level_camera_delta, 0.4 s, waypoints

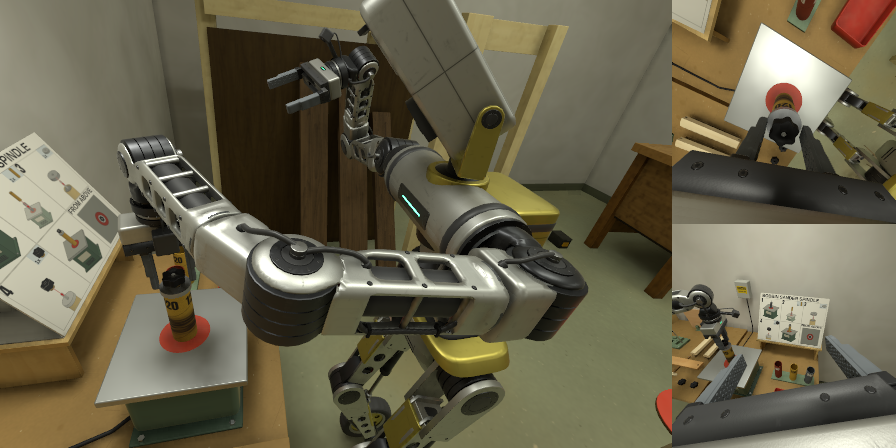R -106 151 777, -85 34 -39, -48 -23 85, 110. L -238 393 426, 0 100 0, 88 0 48, 46. Base. Camera 695, 5 52 85, 100 -10 0

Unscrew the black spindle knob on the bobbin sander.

L500500500500600500500 B500500500
